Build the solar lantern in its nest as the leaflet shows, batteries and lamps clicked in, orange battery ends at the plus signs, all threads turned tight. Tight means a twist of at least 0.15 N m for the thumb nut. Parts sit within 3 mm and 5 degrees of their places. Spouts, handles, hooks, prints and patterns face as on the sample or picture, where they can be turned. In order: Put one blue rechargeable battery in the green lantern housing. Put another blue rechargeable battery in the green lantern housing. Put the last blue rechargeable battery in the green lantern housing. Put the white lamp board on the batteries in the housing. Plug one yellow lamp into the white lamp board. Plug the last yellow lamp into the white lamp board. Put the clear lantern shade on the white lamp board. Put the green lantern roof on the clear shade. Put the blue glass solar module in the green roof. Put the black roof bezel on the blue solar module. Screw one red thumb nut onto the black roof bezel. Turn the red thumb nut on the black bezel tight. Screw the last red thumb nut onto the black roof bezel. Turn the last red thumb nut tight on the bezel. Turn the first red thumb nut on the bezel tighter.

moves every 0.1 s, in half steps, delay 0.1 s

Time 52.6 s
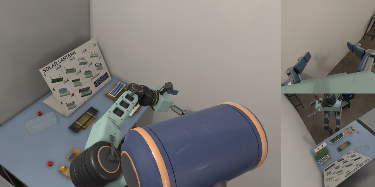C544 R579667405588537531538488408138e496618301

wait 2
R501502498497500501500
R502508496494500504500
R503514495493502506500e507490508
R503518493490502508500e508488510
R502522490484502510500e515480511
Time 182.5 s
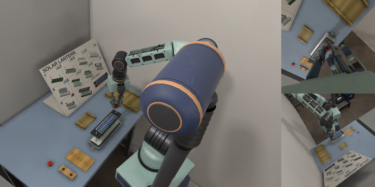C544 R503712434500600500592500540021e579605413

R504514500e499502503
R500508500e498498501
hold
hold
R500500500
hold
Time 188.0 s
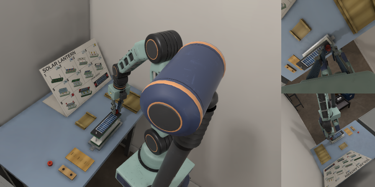C544 R504725435499600500583501556021e533588387

R500508500498536501500
R500508500498528501500
hold
hold
hold
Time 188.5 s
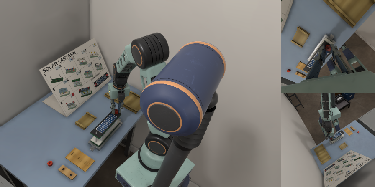C544 R504725435499600500593501537021e523590381

R500508500501502502517
hold
R500506500498500501500
hold
hold
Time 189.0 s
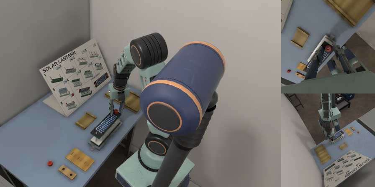C544 R504726436499600500593501536038e522590381

hold
R500500500500474500500e492502493
R498500501502430499500
R497500499502400499500
R500498500500390500500
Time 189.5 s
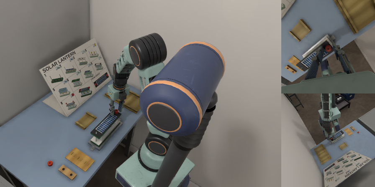C544 R503726435499600500576501565038e522590380

R500500500500388500500
R500500500500388500500
R500500500502388499500
R500500500503386501500
R500500500500386500500
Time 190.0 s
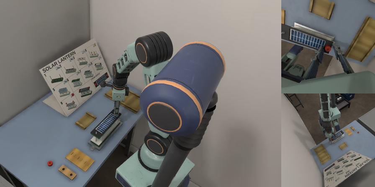C544 R503726435500600500480500598038e526589383

R500500500500390500500
R500500500500388500500
R500500500502386499500
R501498502502386499500
R500500500500388500500
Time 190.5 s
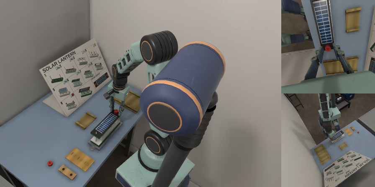C544 R503726435500600500405500532038e530589385

R500500500500390500500
R500500500500388500500
R500500500502386499500
R500500500502388499500
R500500500500388500500
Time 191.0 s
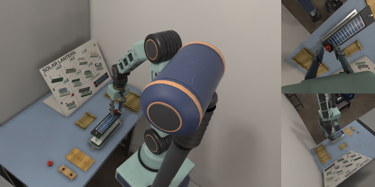C544 R503726436500600501425500433038e533589387

R500500500500390500500
R500500500502388499500
R500500500502386499500
R500498500500388500500
R500500500500388500500
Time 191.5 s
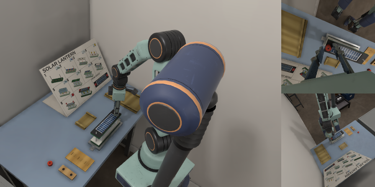C544 R503726436499600501531501405038e537589389

R500500500502388499500
R500500500502388499500
R500500500500388500500
R500500500500388500500
R500500500501388502500
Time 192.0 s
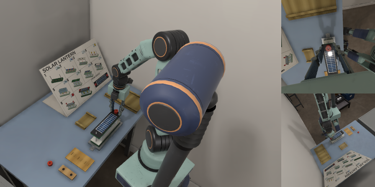C544 R503726436499600500595501469038e540589391

R500500500501388502500
R500500500502402499500
R500500500502426499500
R500500500500444500500e519502512
R502500499500450500500e532506523
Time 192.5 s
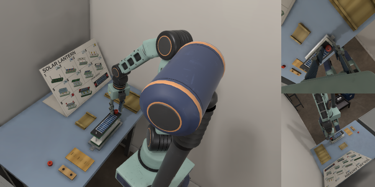C544 R503726435499600500585501553038e543589393

R500500500500456500500e547510533
R500500500500472500500
hold
hold
hold
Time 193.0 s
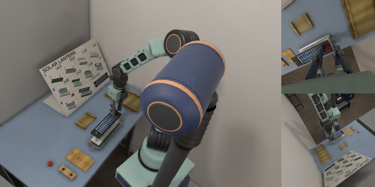C544 R503726436499600500568501574038e551591399

R500500500500502500462e506502503
R500500500e510502506
R503500501500500500500e509502504
hold
hold
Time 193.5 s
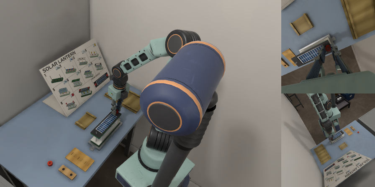C544 R503725436499600500568501573022e552591399

R500500500
hold
hold
R500500500500508500500
R500500500500546500500
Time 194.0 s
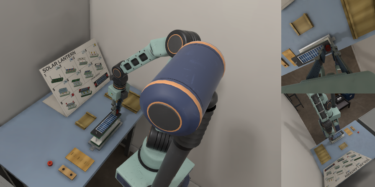C544 R503725436499600500568501573021e552592399

R500500500498588501500
R500500500498608501500
R500500500498612501500
R497500499498612501500
R497500499498614501500
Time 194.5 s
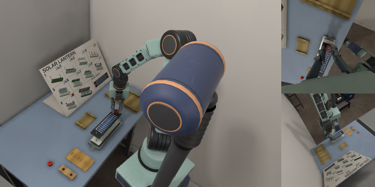C544 R504725436499600501600501496021e547590396

R498500501498612501500
R498500501499612503500
R498500501499614503500
R497500502499612503500
R497500502499612503500
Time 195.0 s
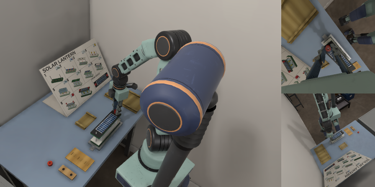C544 R504726435500600501546501411021e542589392

R497500502499612503500
R498500504499612503500
R498500504499610503500
R498500504499612503500
R498500504499614503500
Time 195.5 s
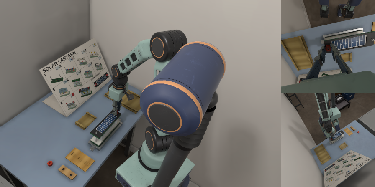C544 R504726435500600500446500416021e538589390

R498500504499612503500
R498500504499612503500
R499500505499614503500
R499500505499612503500
R498500504501612502500
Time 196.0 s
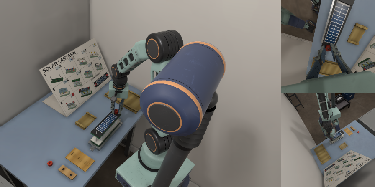C544 R504726435500600500401500517021e534589388

R499502503501612502500
R499500503499612503500
R499500503499614503500
R501500502501612502500
R501500502501612502500
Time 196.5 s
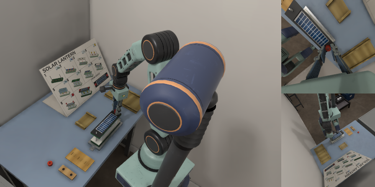C544 R503726436500600499465501594021e530589386

R501500502500614500500e495500496
R501502502500612500500
R500500500500612500500
R500500500500610500500
R500500500500586500500
